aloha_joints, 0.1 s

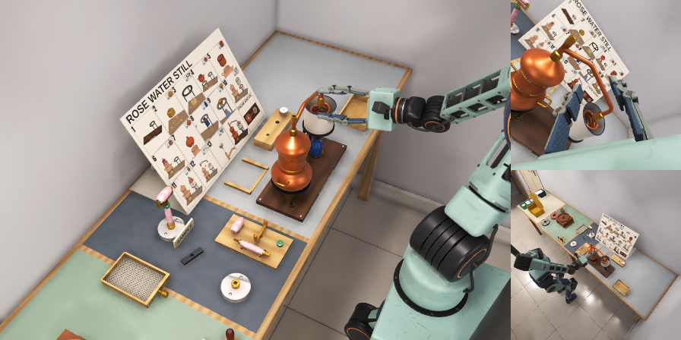R joints 117 39 52 130 89 43 -44, 413 -343 303, 97 1 -25, 23 -40 89, 54. Torso joints 345. Base. Camera 81 645 1167, 33 -59 -74, -88 -47 -1
[2.045, 0.674, 0.915, 2.263, 1.557, 0.746, -0.772, 0.39, 0.345, 0.000, 0.000, 0.000]

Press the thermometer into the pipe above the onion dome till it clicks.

[2.031, 0.605, 0.908, 2.252, 1.499, 0.723, -0.543, 0.39, 0.345, 0.000, 0.000, 0.000]
